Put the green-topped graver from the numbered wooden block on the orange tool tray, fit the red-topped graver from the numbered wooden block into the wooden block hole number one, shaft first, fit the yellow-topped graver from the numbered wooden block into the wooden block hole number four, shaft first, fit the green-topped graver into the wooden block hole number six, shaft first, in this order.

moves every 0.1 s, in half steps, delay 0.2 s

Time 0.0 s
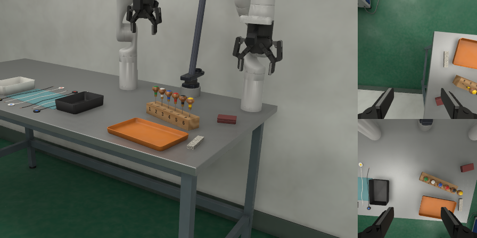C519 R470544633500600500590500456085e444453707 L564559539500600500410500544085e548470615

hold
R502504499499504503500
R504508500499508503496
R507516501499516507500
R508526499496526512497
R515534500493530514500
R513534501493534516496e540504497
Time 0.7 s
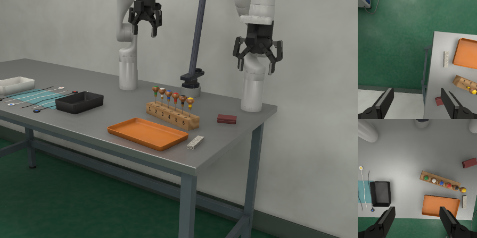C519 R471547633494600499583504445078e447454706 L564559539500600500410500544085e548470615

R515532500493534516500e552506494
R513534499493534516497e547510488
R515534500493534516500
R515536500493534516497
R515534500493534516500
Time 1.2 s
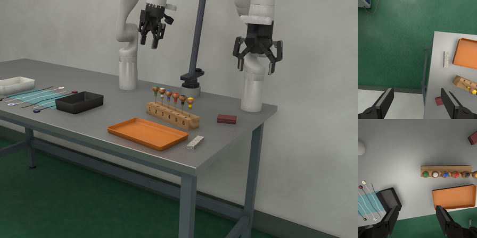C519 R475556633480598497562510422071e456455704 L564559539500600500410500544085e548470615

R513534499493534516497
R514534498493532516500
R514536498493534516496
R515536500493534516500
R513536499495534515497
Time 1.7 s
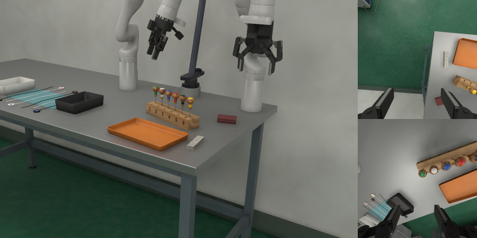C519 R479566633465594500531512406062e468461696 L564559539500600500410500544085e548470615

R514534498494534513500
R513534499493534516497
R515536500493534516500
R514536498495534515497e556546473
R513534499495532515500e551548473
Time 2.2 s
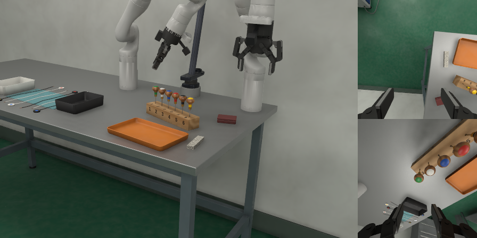C519 R483576633453588510493507401055e485472686 L564559539500600500410500544085e548470615

R513534501495532515500e544548471
R510528498494526513500
R506518498497516508500
R504510500499508503500
R502504499500504500500
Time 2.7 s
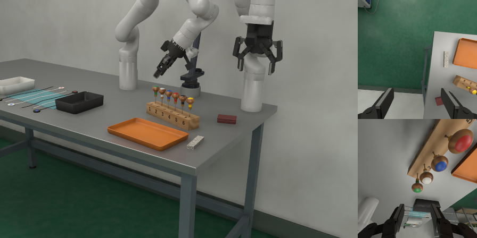C519 R486584632446582519468501405052e495483680 L564559539500600500410500544085e548470615

hold
hold
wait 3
R498506501
R496516502
R494532502
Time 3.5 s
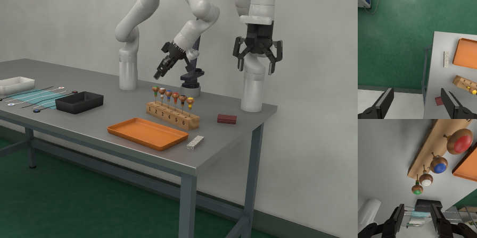C519 R486585632446582520465500406052e496485678 L564559539500600500410500544085e548470615

R493542503
R491544504
R491542504
R494534502
R496520502
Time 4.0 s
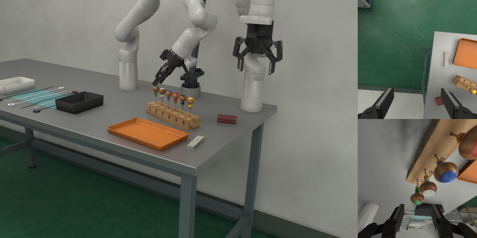C519 R484593633446582520465500406052e497487677 L564559539500600500410500544085e548470615

R500508500
hold
R500500500
R500500500498500501460
R500498500498500501460
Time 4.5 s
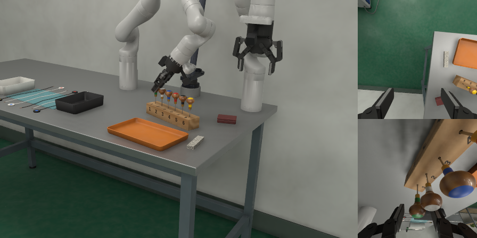C519 R483599633446582520465500406052e498489675 L564559539500600500410500544085e548470615

R500498500500500500460
R500500500500500500462
hold
hold
hold
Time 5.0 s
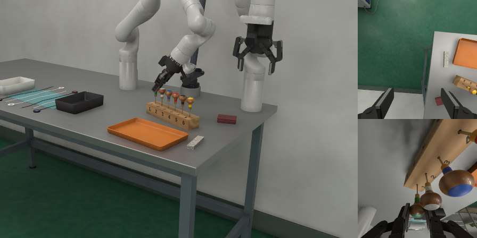C519 R483599633446582520465499406030e498488676 L564559539500600500410500544085e548470615

hold
R500488500
R500472500
R500448500
R500430500
R499418498
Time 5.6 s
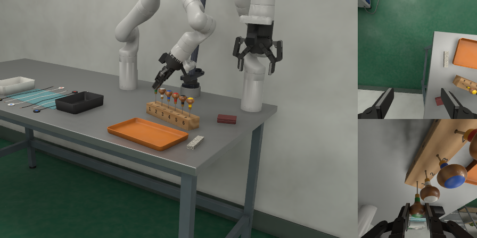C519 R483593633446582520465500406030e496486677 L564559539500600500410500544085e548470615

R499416498502500499500e484474519
R499416492501500497500
R498418486499498492500
R494436470497498482500
R495458457494498474500
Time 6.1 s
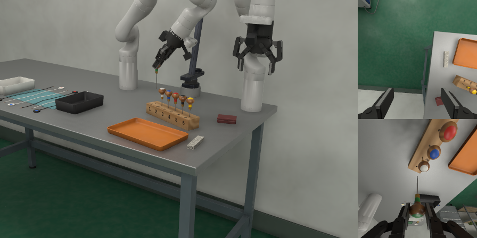C519 R484572632448584519466500406030e492479682 L564559539500600500410500544085e548470615

R496480448494496468500
R497494445492494464500
R495500444492496464500
R496506443492496464500
R496520443489496463500
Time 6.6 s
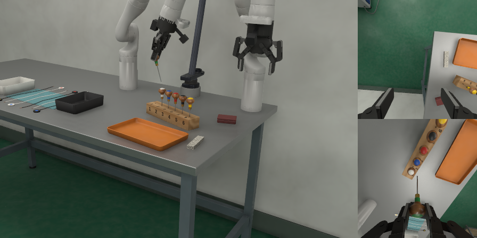C519 R483564619472595512470504405030e478472681 L564559539500600500410500544085e548470615

R496534443489496463500
R495548444489496463500
R495558444491496463500
R495564444491494463500e447518461
R495562444492494464500
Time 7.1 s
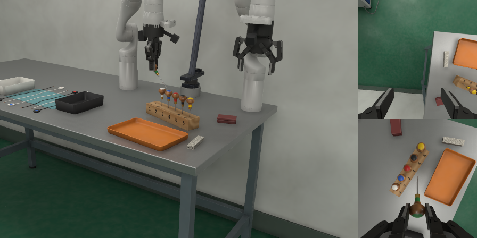C519 R482572604505600504476505403030e463470676 L564559539500600500410500544085e548470615

R495564446492496464500
R495564444491496463500
R495564444489496463500
R495564444489498463500
R495564446491496463500
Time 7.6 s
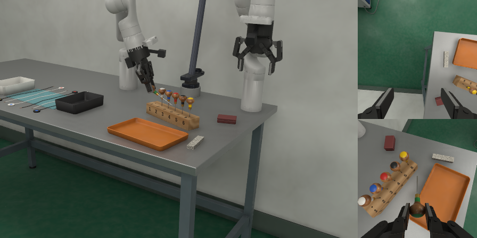C519 R480591587540592497483504401030e443482659 L564559539500600500410500544085e548470615

R493564445491496463500
R493562447492498464500
R498558451494498468500
R498544464494498474500
R497528477496498484500
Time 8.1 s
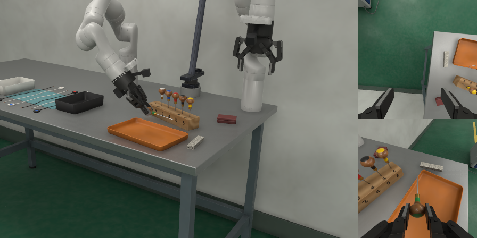C519 R479607572567574493488501401030e422505644 L564559539500600500410500544085e548470615

R500514489497500493500
R504506498
hold
hold
R500506500
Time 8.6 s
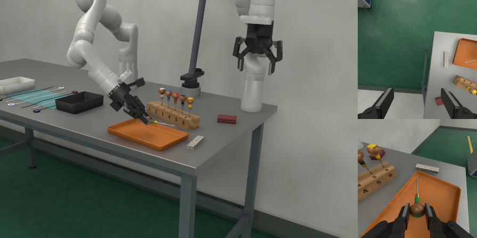C519 R479611569573568492489500401030e417513641 L564559539500600500410500544085e548470615

R500516500
R501530502
R500538500
R500536500
R500526500
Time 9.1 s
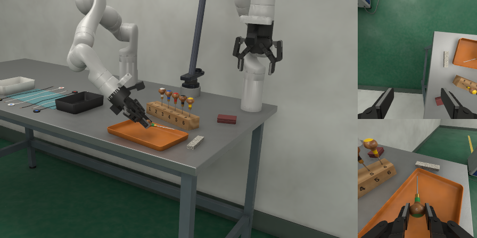C519 R479615569573568492489500401030e417515640 L564559539500600500410500544085e548470615

R500514500
R500508500500500500520
R500502500
hold
hold
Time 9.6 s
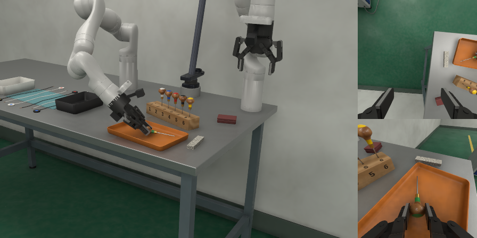C519 R479620569573568492489500401030e416519638 L564559539500600500410500544085e548470615

hold
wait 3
R500490500
R500474500e510480504
R500450500501500502500
R502432506502500504500
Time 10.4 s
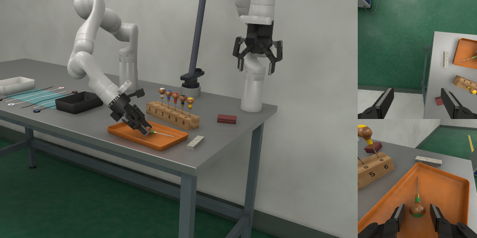C519 R479619569573568492489500401050e417517639 L564559539500600500410500544085e548470615

R510422515502500510500
R518418529504502520500
R530418542504504526500
R528422549506504532500
R531442554508504536500
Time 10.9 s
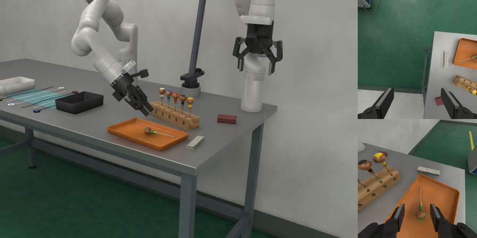C519 R482599574565576492487501401050e428495649 L564559539500600500410500544085e548470615

R535460555506504536500
R535482555508504536500
R533496554508504536500
R533502556506504536500
R533502556506504536500
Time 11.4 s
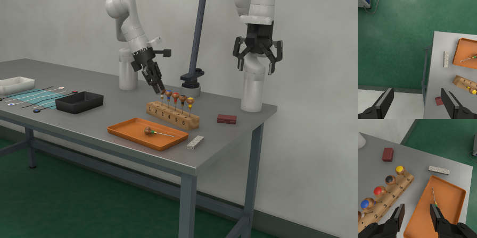C519 R491587588538593495482502402050e451478663 L564559539500600500410500544085e548470615

R534500553506504536500e594494535
R533502554506504536500e593504533
R534500551507504534500
R530502546506504532500
R521504535504502526500
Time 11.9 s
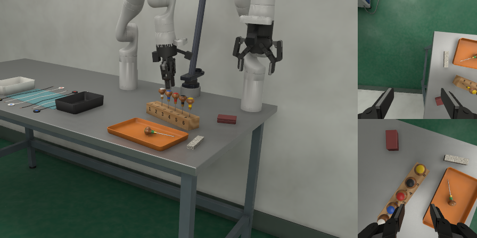C519 R499587602509600499478501403050e470476671 L564559539500600500410500544085e548470615

R515502522502500516500
R504502509
R503502503502500504500
hold
hold
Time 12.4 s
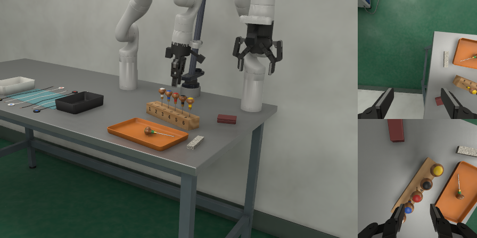C519 R504587610490599502475500403050e483478675 L564559539500600500410500544085e548470615

R500502500
hold
hold
hold
R500506500
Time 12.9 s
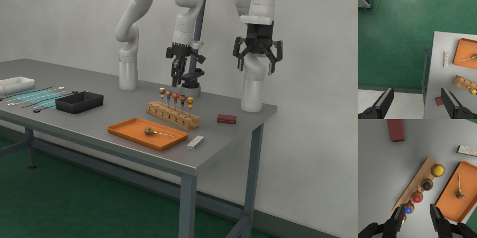C519 R504587610489599502475500403050e483479675 L564559539500600500410500544085e548470615

R500512500
R498524501
R500534500
R500540500
R501536502
R500524500499500498500
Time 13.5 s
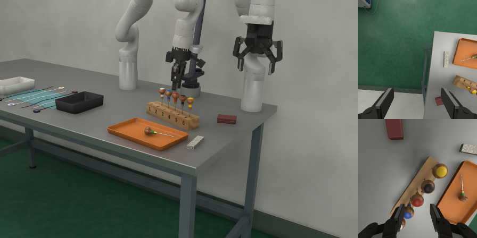C519 R504592610489599503475500403050e484480674 L564559539500600500410500544085e548470615

R500516500
hold
hold
hold
R500500500500500500460
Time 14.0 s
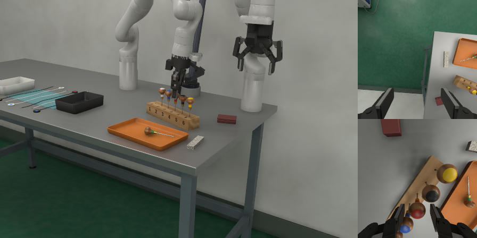C519 R504598610490599503475500403050e485482672 L564559539500600500410500544085e548470615

R500500500500500500460
R500500500500500500460
R500500500500500500462
hold
hold
hold
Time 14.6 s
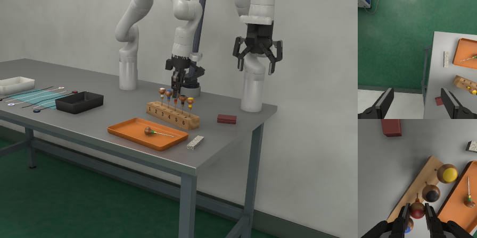C519 R504598610490599503475500403030e485482672 L564559539500600500410500544085e548470615

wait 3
R500488500
R500470500
R500444500
R500428500e492480518
R501416497e493480520
R500414500
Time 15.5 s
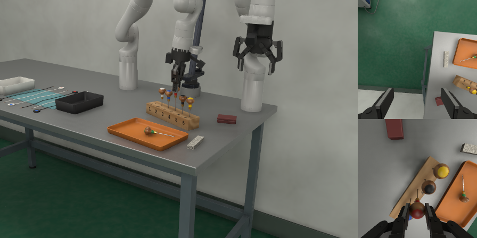C519 R504590610490599502475500403030e483480674 L564559539500600500410500544085e548470615

R496420506
R488430513
R470454532
R452476552
R439494568
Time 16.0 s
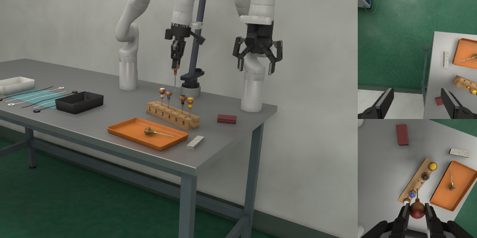C519 R502568612490599502475500403030e479473680 L564559539500600500410500544085e548470615

R435498574
R439508568
R452520556502500499500
R471538535e495492515
R488554513
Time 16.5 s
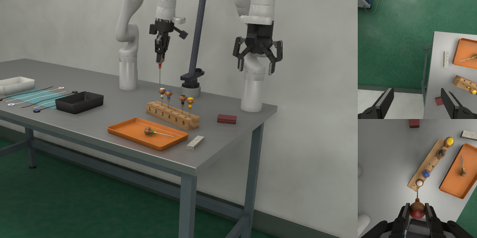C519 R486568630491600502475500403030e467461696 L564559539500600500410500544085e548470615

R498566505
R501562502
R500546500
R500528500
R500512500
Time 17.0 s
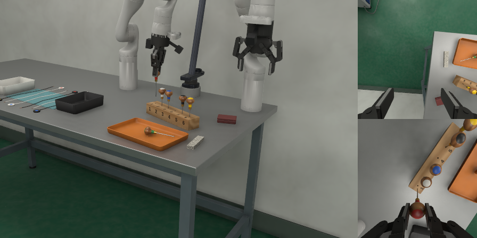C519 R483585634490599503475501403030e469462693 L564559539500600500410500544085e548470615

hold
R499498498
hold
hold
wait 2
R500502500
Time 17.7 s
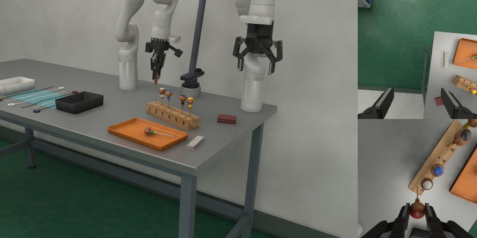C519 R483586633491600503475501403030e469462693 L564559539500600500410500544085e548470615

R500506500
R500512500
R498514501
R498514501
R500512500
R500510500
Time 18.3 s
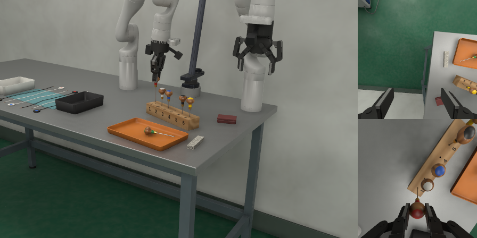C519 R483589633491600503475501403030e470463691 L564559539500600500410500544085e548470615

R500506500
hold
hold
R500508500
R500516500
R500526500
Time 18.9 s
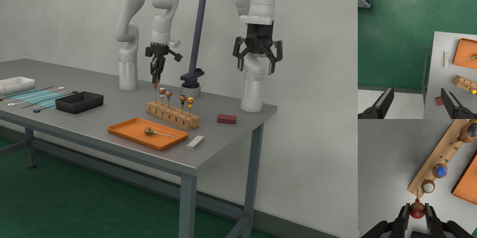C519 R483590633491600503475501403030e470464691 L564559539500600500410500544085e548470615

R500530500
R500528500
R500520500500500500520
hold
hold
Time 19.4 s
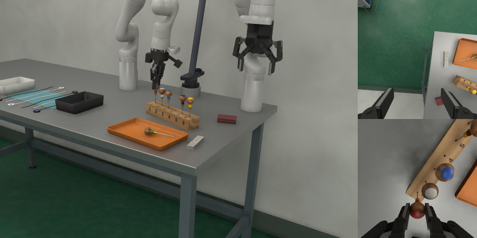C519 R483597633490599503475501403030e472466687 L564559539500600500410500544085e548470615

hold
hold
hold
hold
R500482500
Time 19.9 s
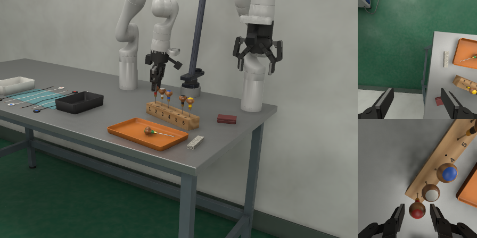C519 R483598633490599503475501403050e472466687 L564559539500600500410500544085e548470615

R502464499
R507450491
R514450486499502498500
R534466462497504493500e507504495
R552490442498504490500
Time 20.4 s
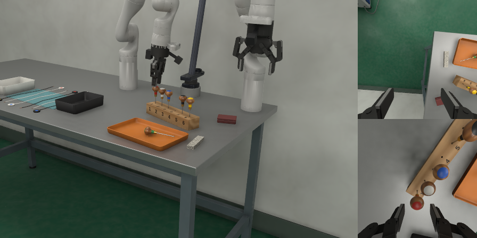C519 R484590632491600503475500403050e470463691 L564559539500600500410500544085e548470615

R564502429498506490500
R570500418495508487500
R573504419496506484500
R572504417496506484500
R569502420495506487500
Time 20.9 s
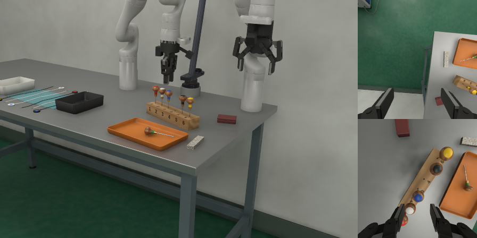C519 R498587617500600500470500404050e474470682 L564559539500600500410500544085e548470615

R566500428495506487500
R548502444495504489500e517536467
R528502463497502493500
R517502482
R504500494
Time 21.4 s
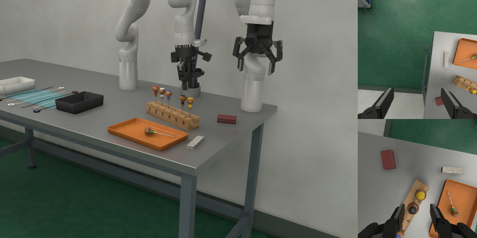C519 R516587596512599496466500406050e480483668 L564559539500600500410500544085e548470615

hold
hold
hold
R500504500
R500512500
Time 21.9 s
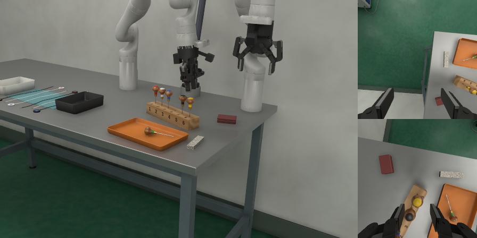C519 R518587594513599495465500406050e480483668 L564559539500600500410500544085e548470615

R500526500
R498534501
R498538501
R500536500
R500528500
